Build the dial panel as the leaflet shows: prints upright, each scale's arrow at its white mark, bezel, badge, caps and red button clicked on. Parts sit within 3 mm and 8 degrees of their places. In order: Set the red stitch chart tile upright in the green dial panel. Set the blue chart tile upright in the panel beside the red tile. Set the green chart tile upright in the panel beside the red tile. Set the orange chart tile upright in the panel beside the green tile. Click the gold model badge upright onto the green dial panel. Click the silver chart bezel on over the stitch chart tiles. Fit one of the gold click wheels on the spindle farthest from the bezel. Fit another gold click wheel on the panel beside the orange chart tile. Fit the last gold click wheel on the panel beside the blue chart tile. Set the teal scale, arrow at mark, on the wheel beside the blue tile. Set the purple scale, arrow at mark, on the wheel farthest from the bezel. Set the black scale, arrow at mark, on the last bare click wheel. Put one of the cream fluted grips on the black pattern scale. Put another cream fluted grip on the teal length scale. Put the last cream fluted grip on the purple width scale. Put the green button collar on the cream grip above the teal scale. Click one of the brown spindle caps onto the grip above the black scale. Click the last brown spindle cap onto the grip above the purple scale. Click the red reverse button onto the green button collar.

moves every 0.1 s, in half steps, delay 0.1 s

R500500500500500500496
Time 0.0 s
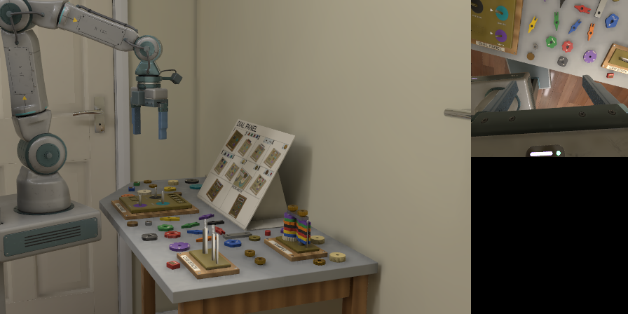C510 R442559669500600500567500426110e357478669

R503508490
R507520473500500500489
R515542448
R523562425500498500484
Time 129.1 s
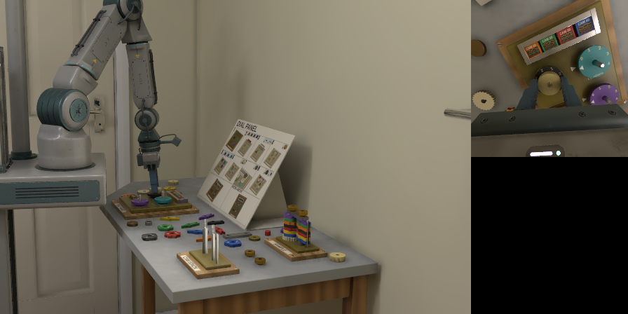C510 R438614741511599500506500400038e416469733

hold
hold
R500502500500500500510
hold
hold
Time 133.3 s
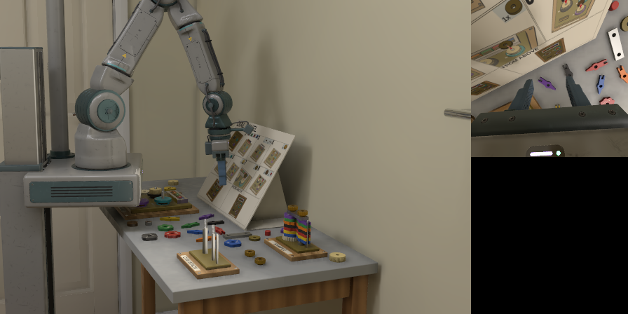C510 R496596695507600500500500400055e452461706

R568494375500498502500e553522447
R572494376500498504500
R581492383500498502500
R589492389498498502500
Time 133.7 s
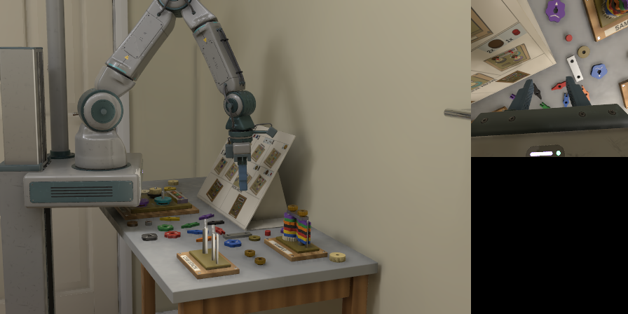C510 R511595671505600500501500400055e463467696

R594490392498496502500
R598490396
R600490396500498502500
R598492396500498502500e563570448
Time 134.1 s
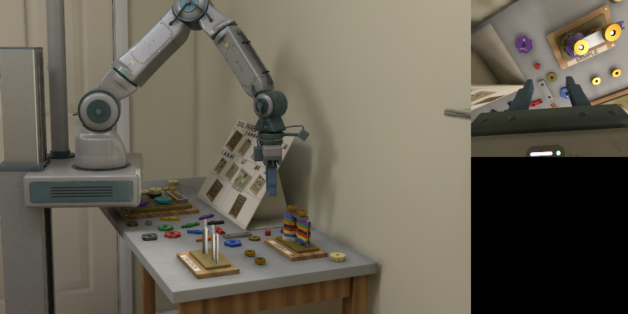C510 R530593649503600500503500400055e476478686

R600498396500498502500
R599510400500498502500
R597528400
R586560411498498500500
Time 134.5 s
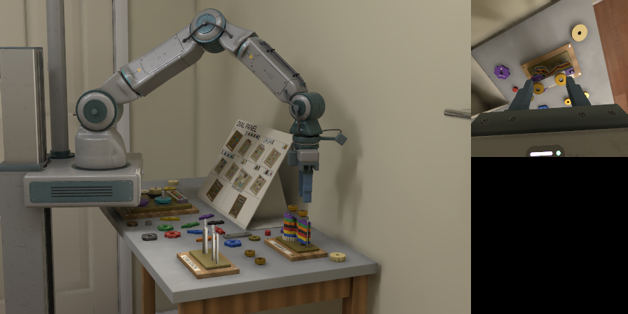C510 R550593628501600501505501400055e488496672

R573586426498498500500
R549598451
R529592471
R515570490500498498500
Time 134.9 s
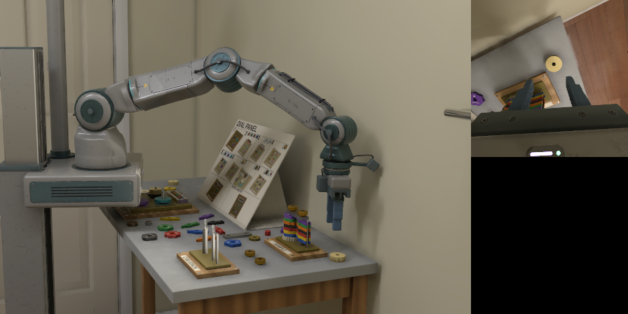C510 R562610615499600500506500400055e495520660

R508546497
R502522500
hold
R500500502
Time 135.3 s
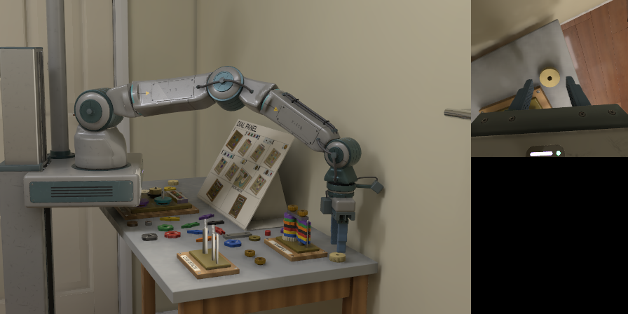C510 R563618614500600500506500400055e496525659

hold
hold
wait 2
R500500498
hold
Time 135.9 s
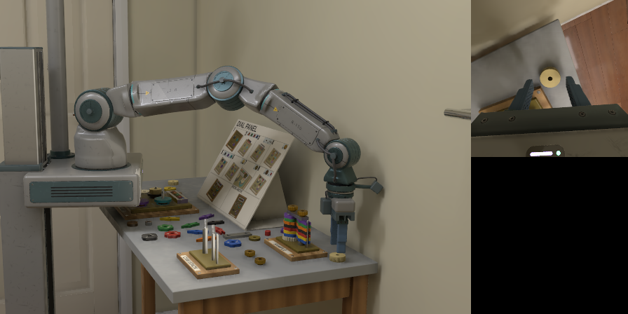C510 R564618614500600500506500400055e496525659

hold
hold
R500508500500502500500
R500516500
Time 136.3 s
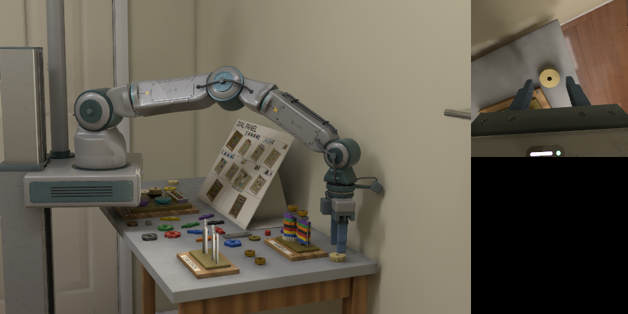C510 R564618614500600500506500400055e496525659

R500524500
R500526500
R500522500
R500516498
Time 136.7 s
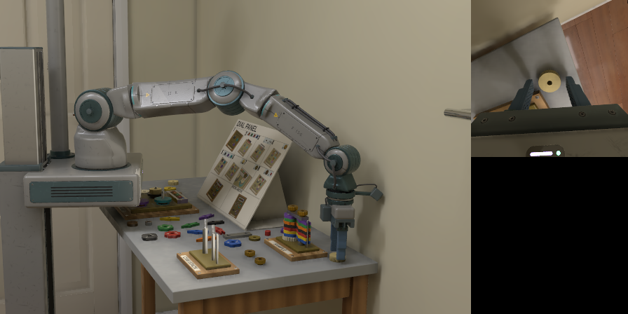C510 R564623614500600500506500400055e496529658

R500508500
hold
R500500500
hold
R500500500500500500460
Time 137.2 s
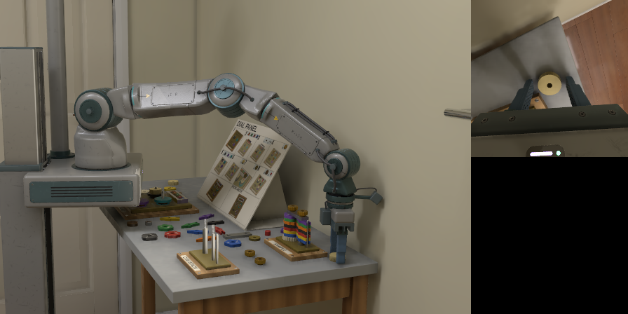C510 R564625614500600500506500400055e496530658

R500500500500500500460
R500500500500500500462
hold
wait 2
R500476500
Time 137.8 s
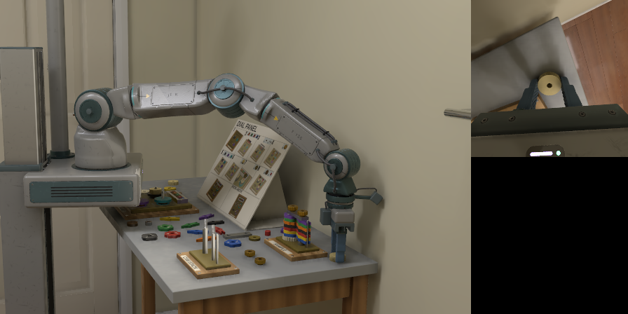C510 R564625614500600500506500400038e496530658

R498448502
R497404506e494434521
R491380515e489416531
R485366532
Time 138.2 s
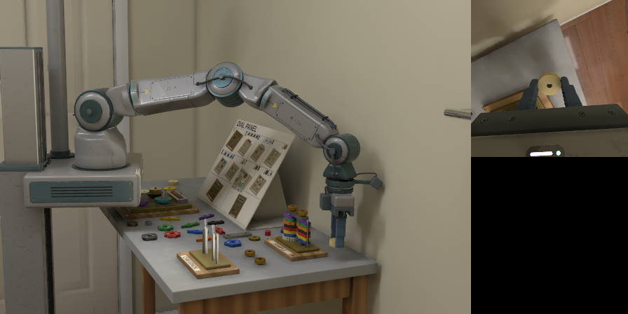C510 R563609615500600500506500400038e495518661

R473374551
R456406581
R444444602
R444484604
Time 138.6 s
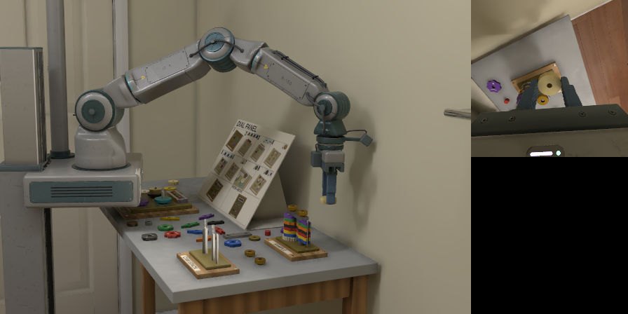C510 R555589629501600500506500400038e488495674

R452504587
R468520557
R483524530
R495516511
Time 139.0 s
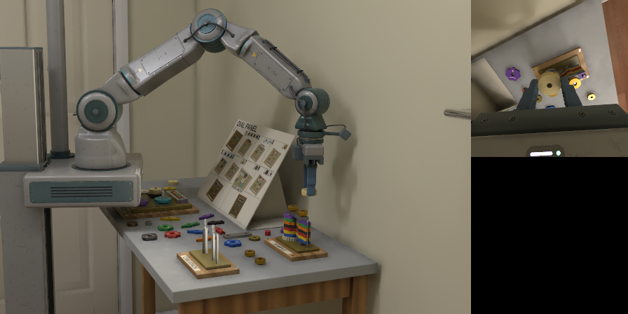C510 R548591642500600500506500400038e484488683

hold
R500500500
hold
hold
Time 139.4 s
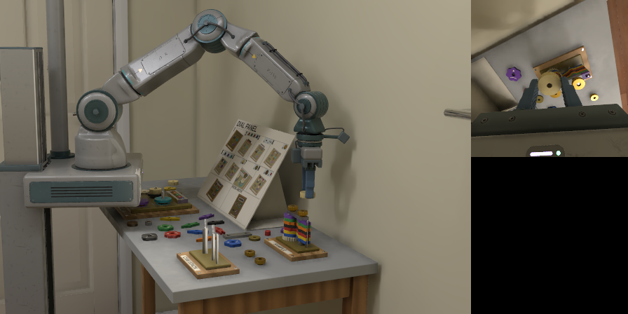C510 R548592643500600500506500400038e484488683

hold
B499500500
B493500500
B481500500
B465500500
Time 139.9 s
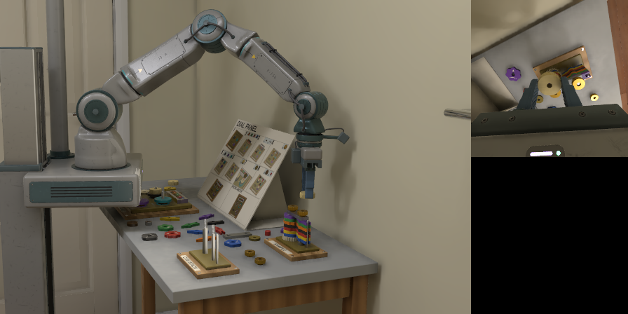C510 R547593642500600500506500400038e482488683

B452500500
B442500500
B436500499
B433500499
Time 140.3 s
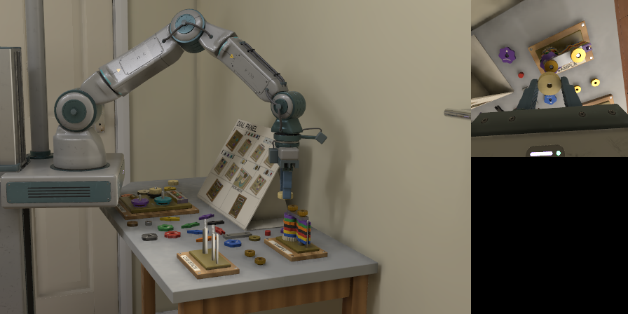C510 R527593640500600500506500400038e460488680

B435500499
B441500500
B450500500
B461500500
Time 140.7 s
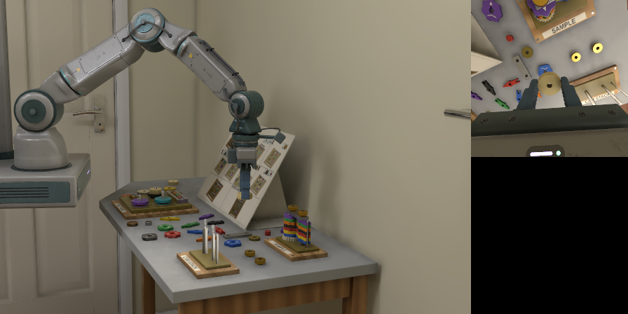C510 R501592637500600500506500400038e436488678

B475500500
hold
hold
hold
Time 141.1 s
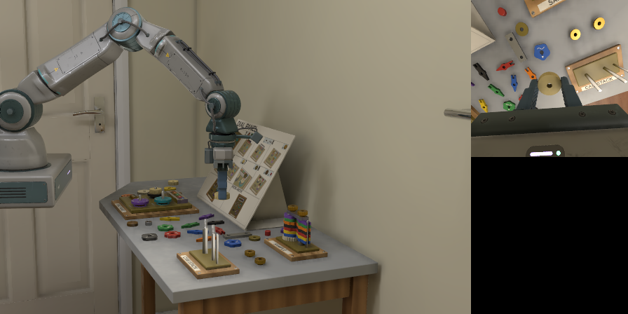C510 R493592636500600500505500400038e430488677

hold
hold
hold
R498500504
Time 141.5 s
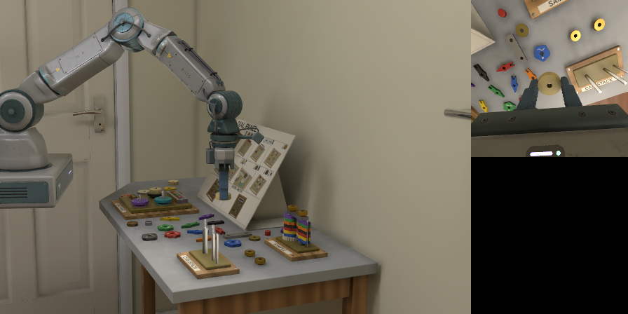C510 R493592637500600500506500400038e430488677

R488502519
R476504543
R457508577
R444510604
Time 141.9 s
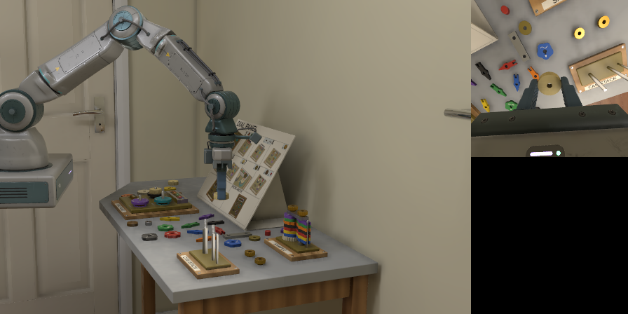C510 R490593642500600500506500400038e427484682

R435512619
R434512621
R432512621e455466569
R434512621
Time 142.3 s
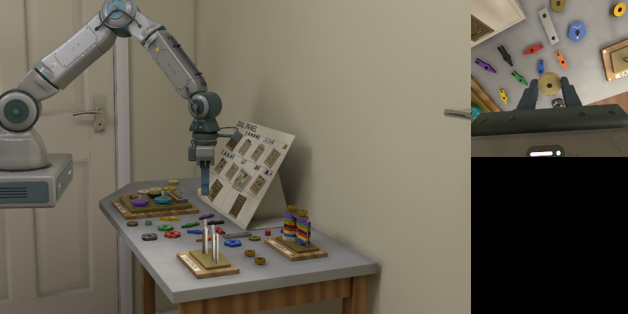C510 R477596665500600500506500400038e418476695

R434512621
R435512619500498500500
R433512619
R434510621
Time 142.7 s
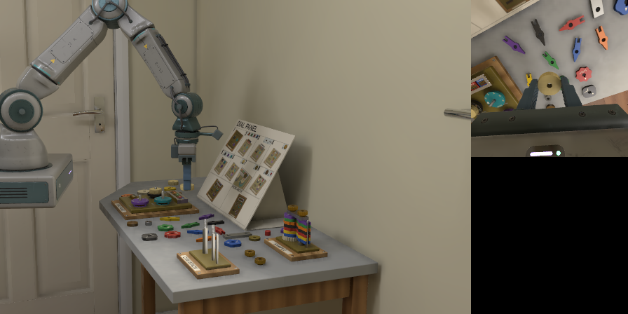C510 R464598689501600500506500400038e409471706

R434512621
R437514617e456496563
R446520602
R456526581
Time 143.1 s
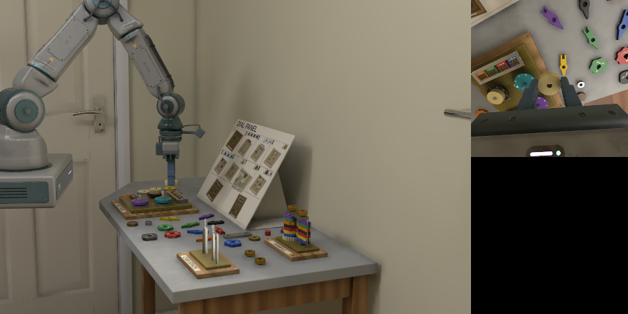C510 R451601713500600500506500400038e400470719

R471528549
R486526525
R497516508
hold
